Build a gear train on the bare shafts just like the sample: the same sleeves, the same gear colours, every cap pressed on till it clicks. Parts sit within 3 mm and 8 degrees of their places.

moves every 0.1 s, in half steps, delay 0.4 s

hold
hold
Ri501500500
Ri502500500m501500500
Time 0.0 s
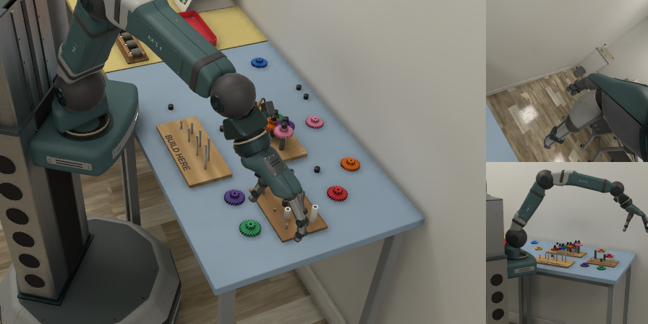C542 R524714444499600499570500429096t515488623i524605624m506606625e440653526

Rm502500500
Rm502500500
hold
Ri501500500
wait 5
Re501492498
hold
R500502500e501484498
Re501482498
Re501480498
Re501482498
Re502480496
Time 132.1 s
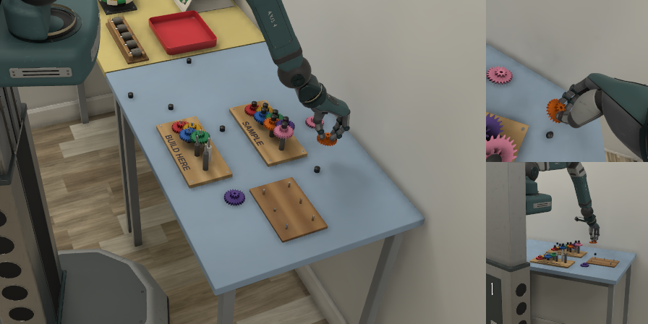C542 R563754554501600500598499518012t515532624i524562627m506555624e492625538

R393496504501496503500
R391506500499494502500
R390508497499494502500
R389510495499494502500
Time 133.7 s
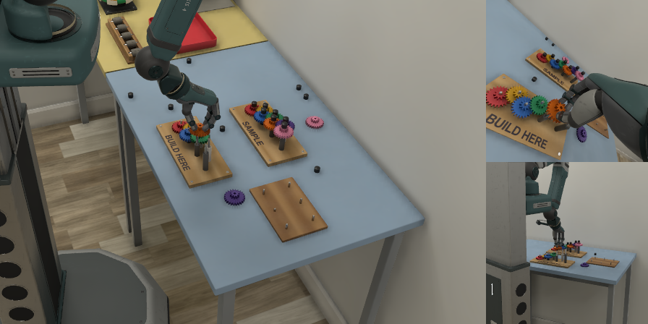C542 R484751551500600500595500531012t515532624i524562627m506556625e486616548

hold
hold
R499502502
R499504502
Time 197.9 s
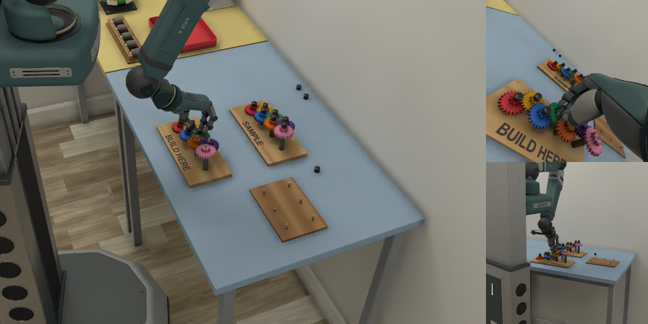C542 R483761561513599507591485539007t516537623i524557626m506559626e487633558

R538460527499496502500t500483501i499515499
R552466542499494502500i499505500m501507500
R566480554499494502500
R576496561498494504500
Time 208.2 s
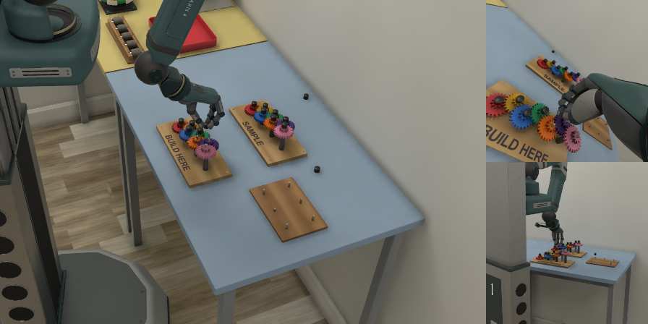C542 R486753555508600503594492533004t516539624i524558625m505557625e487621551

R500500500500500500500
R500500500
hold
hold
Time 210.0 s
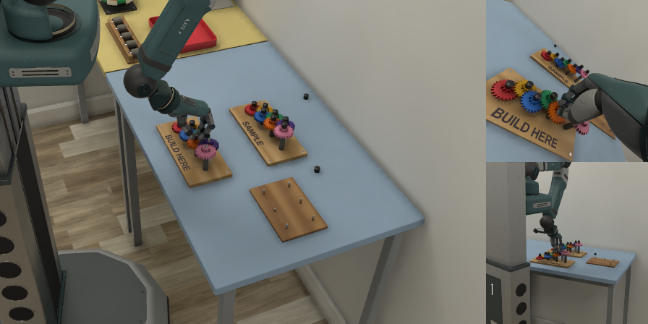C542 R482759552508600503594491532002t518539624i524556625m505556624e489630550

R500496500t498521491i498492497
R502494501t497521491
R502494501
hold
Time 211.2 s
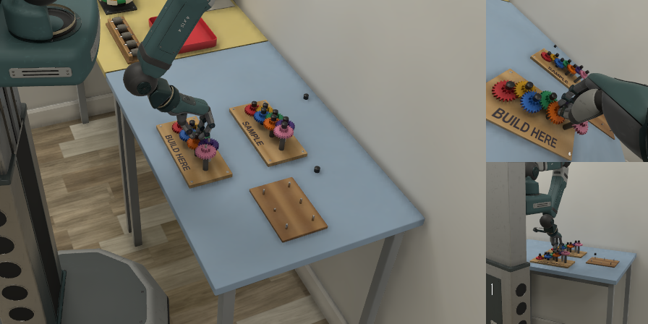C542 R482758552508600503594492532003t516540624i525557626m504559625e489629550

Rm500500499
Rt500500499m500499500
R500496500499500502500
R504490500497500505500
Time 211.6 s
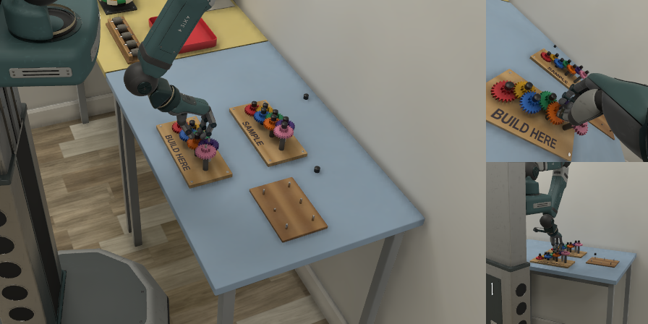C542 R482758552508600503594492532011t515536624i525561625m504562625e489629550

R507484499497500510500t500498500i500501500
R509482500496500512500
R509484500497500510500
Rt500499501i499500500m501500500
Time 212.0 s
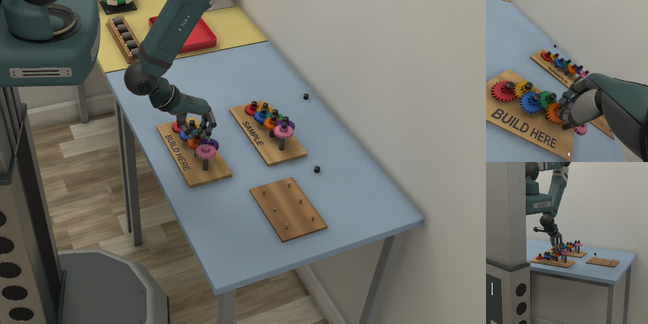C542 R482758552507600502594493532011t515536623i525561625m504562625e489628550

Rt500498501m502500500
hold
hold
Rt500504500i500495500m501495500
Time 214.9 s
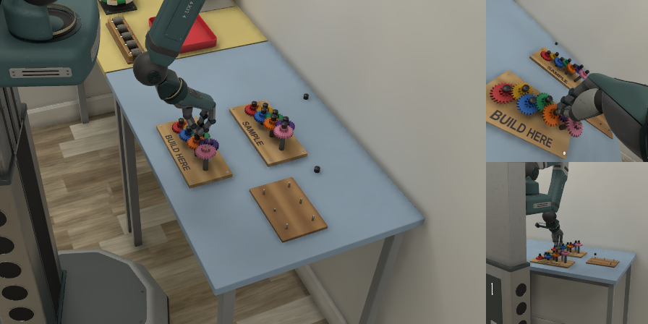C542 R483755552500600500595500532000t516542624i524550626m506550625e487619549

Rt500502499i499499499m500499499
Rm499500500
Rm499500500
Rm500499500
R502500501t500502499i500499500m501500500
R509494505t500495500i501506501m501507501
R522488514500498500500t499482501i501516501m501519501
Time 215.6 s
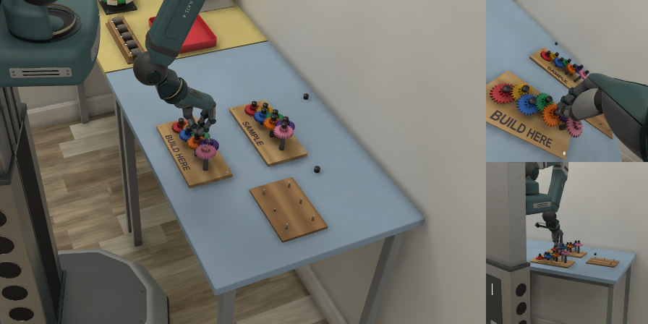C542 R483754552500600500595500532000t515542624i524551625m506550625e487619549

R542486527500496500500t500475500i500523500m500523500
R562486540500494500500t500479500m500520499
R580492554500494500500i499513499
R590498565500492500500m500505500
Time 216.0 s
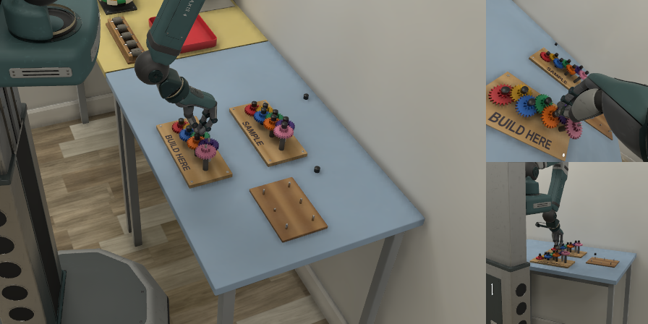C542 R484754553500600500595500532000t515541624i524553626m506553626e487619549

R593504571500492500500
R593506573500492500500
R589508575500492500500
R588510577501492498500
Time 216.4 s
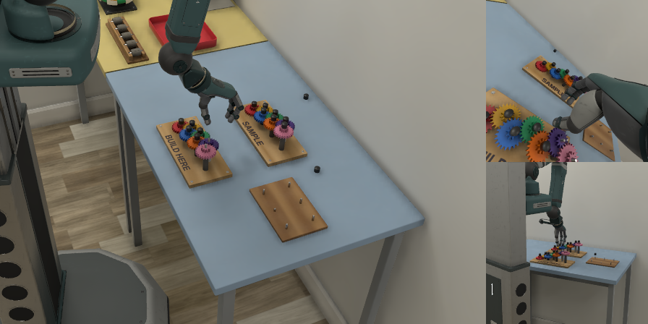C542 R498752562500600500593500536043t515518624i524575625m506576625e484612552

R584512580501492498500
R583516581501492498500
R580520584501492498500
R577522585501492498500
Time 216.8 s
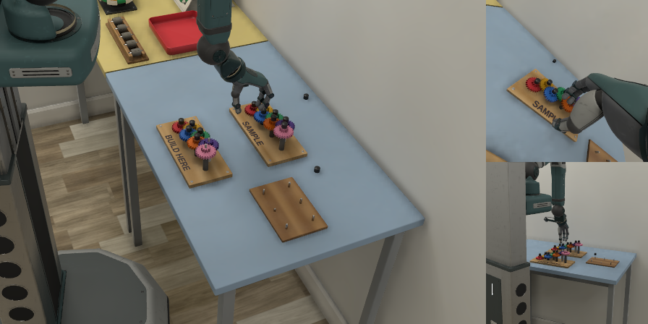C542 R517753577499600500591501542045t515517624i524577625m507577625e482613556

R576524587501492498500
R573526587501492498500
R568528585501494498500
R561528581501494498500
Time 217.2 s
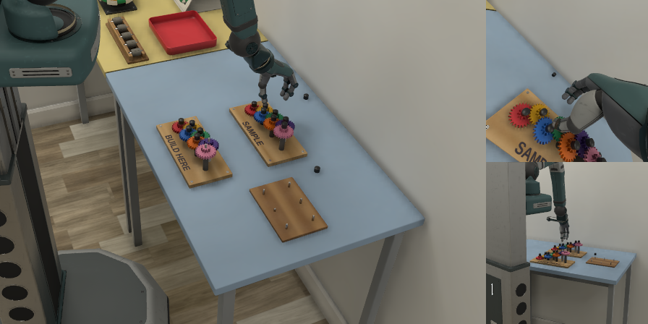C542 R535757594500600500588500547045t515517624i524577625m507577625e483621562

R549526565501496498500
R533524545501496498500
R516518525
R506514510
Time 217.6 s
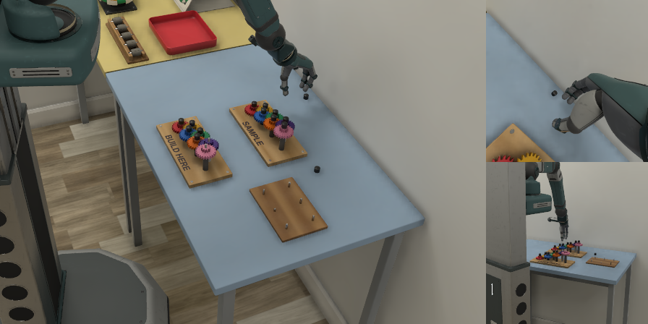C542 R550763612500600500586501552045t515517624i524577625m507577625e483637567

hold
Rm500501500
R502502501m500502500
hold
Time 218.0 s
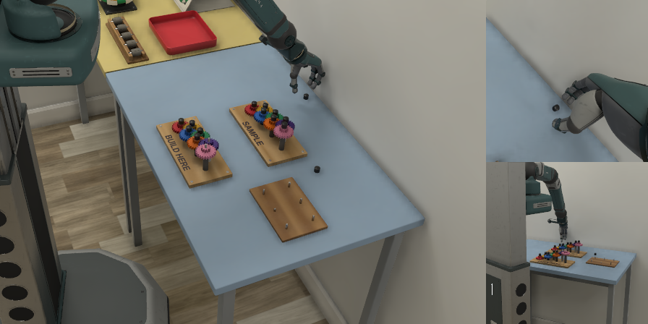C542 R556767620500600500584500554045t515517624i524577625m506576625e481651569

hold
R502512501m500503500
R502522501
R503532499
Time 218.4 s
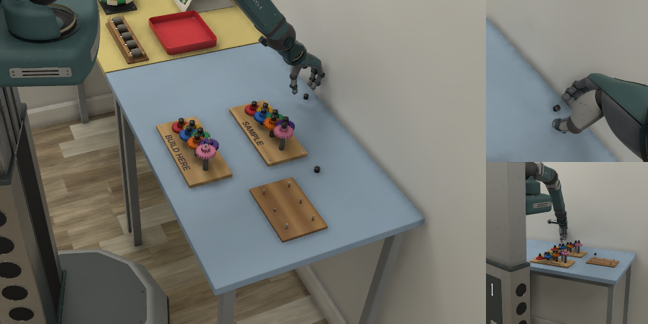C542 R556768621501600500584499554045t515517624i524577625m506575625e481653569

R503534499m500503500
R503528499
R502518501m500504500
R504508502
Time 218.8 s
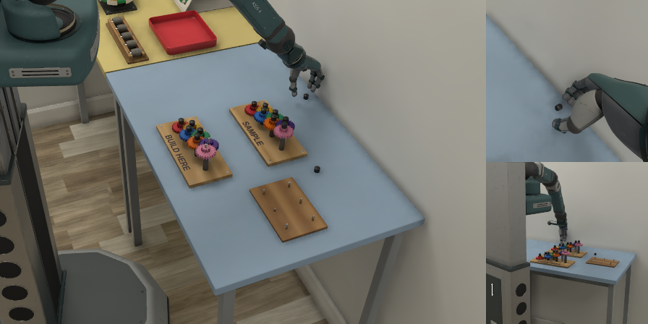C542 R556771621501600500584499554045t515517624i524577625m507576625e481655568

hold
Rm499504500
hold
Rt500506500i500494500m500496500
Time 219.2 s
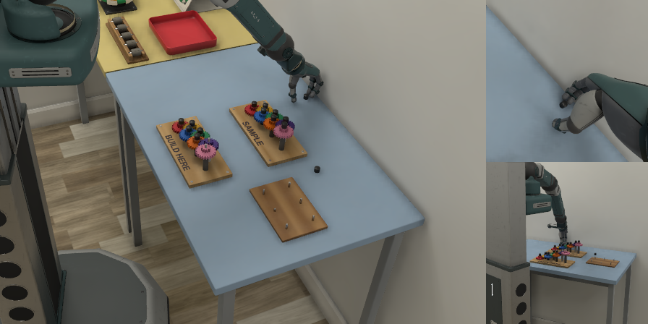C542 R556775621501600500584499554045t515517624i524577625m507576625e480661568

Rt500512500i500488500m500489500
R502502501m500488500
Rt500501500i500498500m500499500
Rt501506499i499497500m500497499
Rt501515496i499493498m500493497
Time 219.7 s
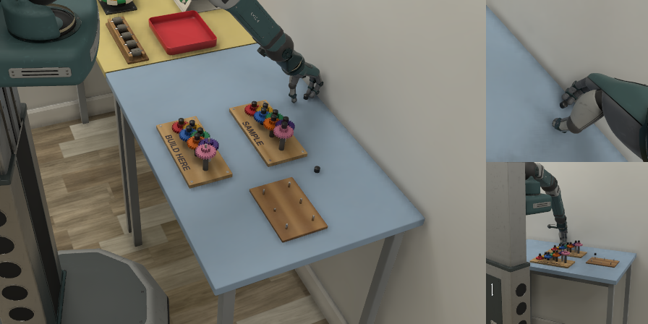C542 R556775621502600501584498554040t515519624i524574625m506574625e480662568

Rt502525492i498487496m499487495
Rt499500501i501498500m500498501
Rt500499501i500499501m500500501
Rt501507498i500495499m500496499
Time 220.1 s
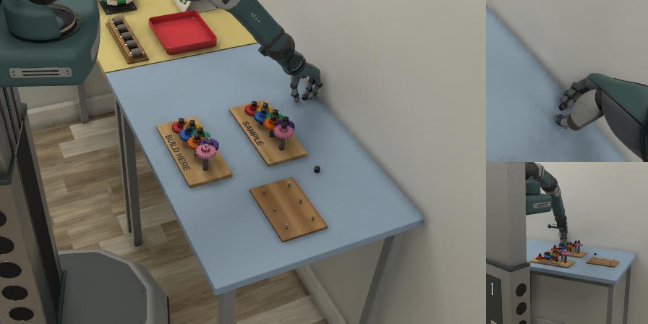C542 R556776621500600500584500554025t515528624i523567625m507567625e479663568

Rt502518493i499490497m499491496
Rt501512496i499493498m500493498
Rt500506498i499495499m500496499
Rt500502500i499497500m500498500
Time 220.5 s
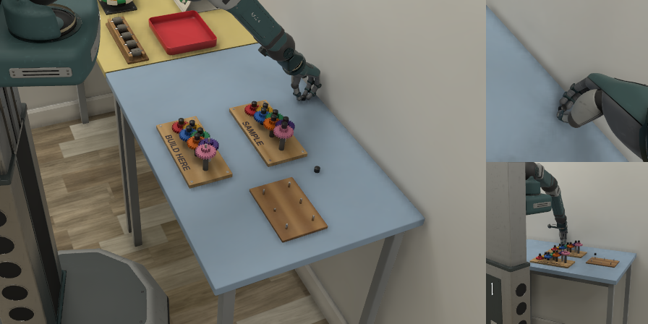C542 R556776621500600500584500554012t516535623i523562625m506561624e479663568

Rt499500500i500498500m500499500
hold
Rt501510497i499495498m500496498
R500498500t502519492i498491496m500492496
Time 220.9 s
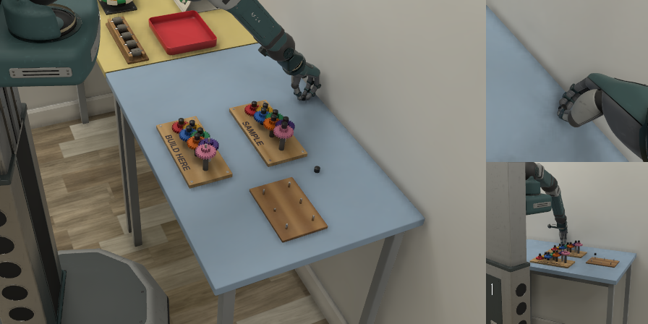C542 R556776621500600500584500554007t516538622i524560625m506559624e479663568

Rt502520492i498491496m500491496
Rt502519492i498489496m500490496
hold
hold
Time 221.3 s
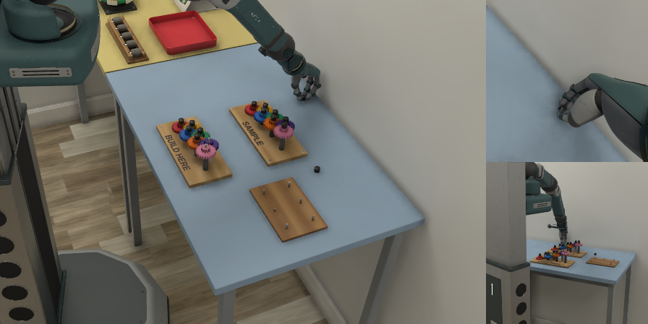C542 R556776621500600500584500554007t516537623i524559625m506559624e479662568

hold
Rt503519492
hold
hold
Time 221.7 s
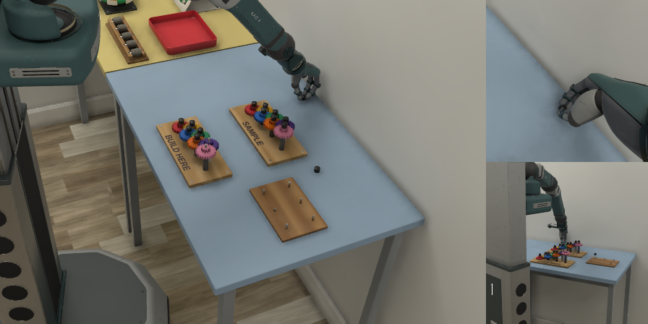C542 R556775621500600500584500554006t516538622i524559624m507559624e479662568

hold
Rt501519492
Rt500519492
hold
hold
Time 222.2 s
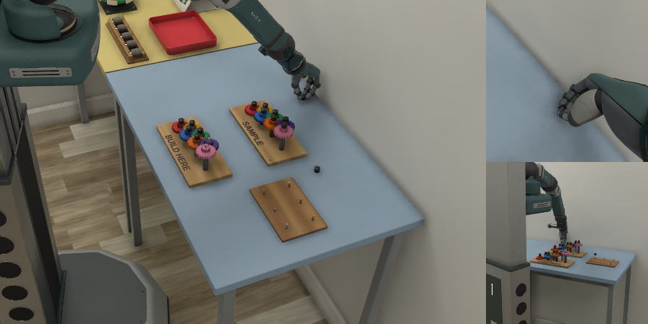C542 R556775621500600500584500554006t517538622i524559625m507558624e479662568

hold
R499490497
R497480494
R491468479500502500500
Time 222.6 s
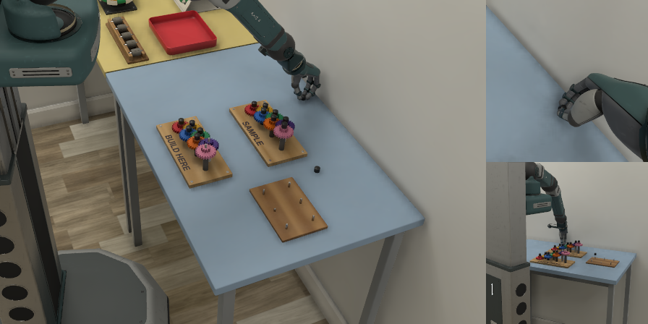C542 R556775621500600500584500554006t516538622i524559625m507559624e479662568

R480460462500504500500
R466454441500506500500
R454454425501508498500
R446454414502508496500
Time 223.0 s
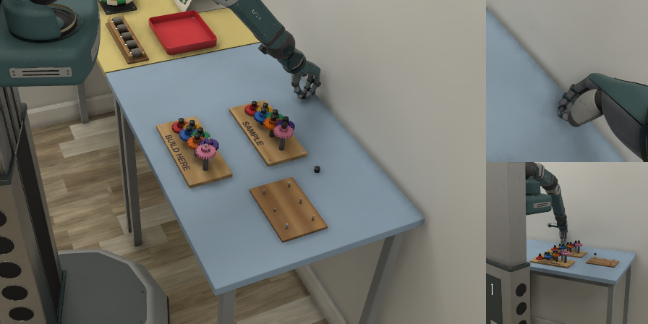C542 R556773620500600500584500554006t516538622i524559625m507559624e480659568

R444456410502510496500
R439458410502510496500
R437462411502510496500
R432468411501508494500
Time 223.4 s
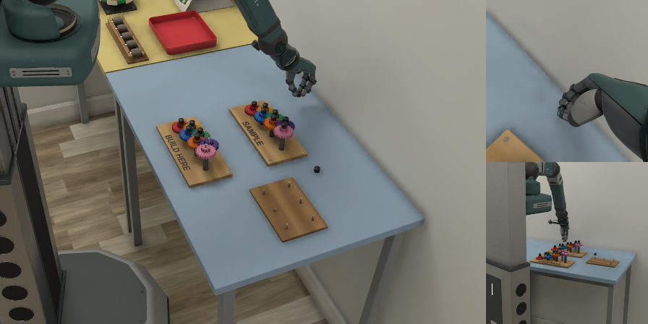C542 R549765609502600501586498550006t516538622i524559624m507559624e483639566

R429476412502510492500
R424486413504510493500
R421492414504510493500
R418496417502510492500
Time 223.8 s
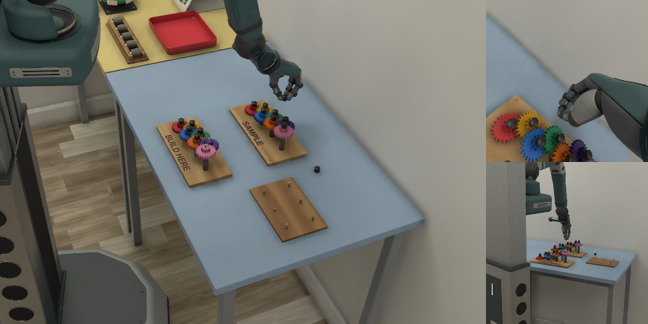C542 R537756591506600503589494544006t516538622i524559624m507559624e483622560

R416496420503510490500
R415498422502512492500
R411498425501512494500
R412502432500510496500
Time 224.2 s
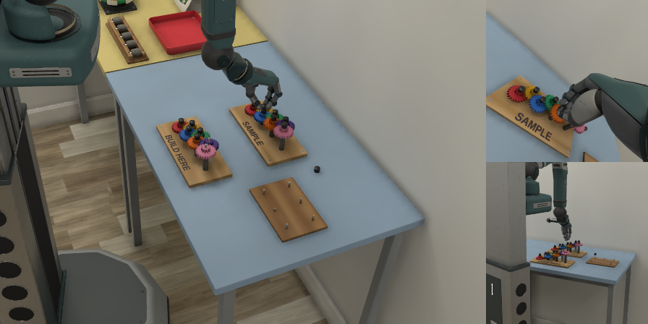C542 R522752574512599505592487538006t516538622i524559624m507559624e484615554

R419506440500510496500
R434510453501508498500
R454514468500506500500
R476514482
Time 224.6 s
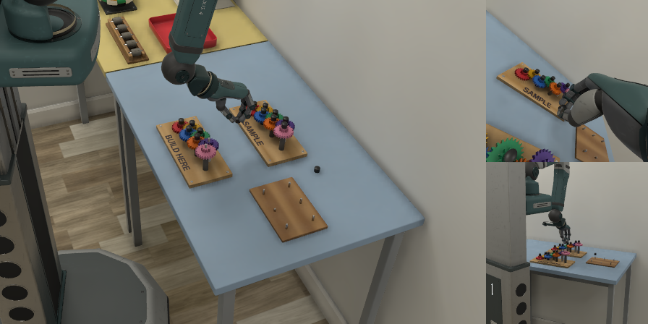C542 R504750558518598506593481530006t516538622i524559624m507559624e487618548

R490512493
R497508496
R499504497500500500500
hold
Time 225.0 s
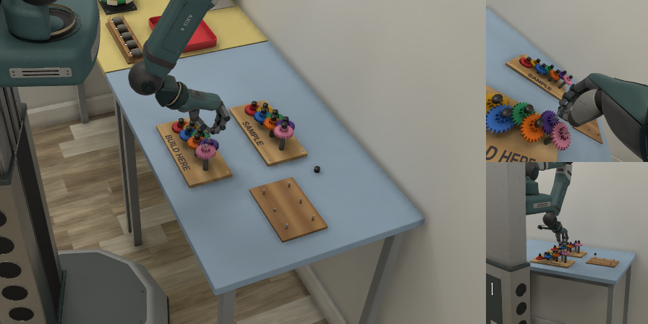C542 R491752548520598505595479525006t516538622i524559624m507559624e490626544

hold
hold
R501500503497500510500
R503500504496500520500
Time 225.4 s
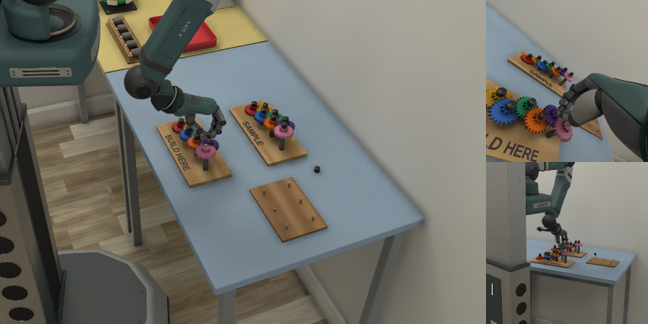C542 R489753547520598505595479524006t516538622i524559624m507559624e491629544

R505500503494500524500
R504500502494498519500
R502504501496498512500
R500508500
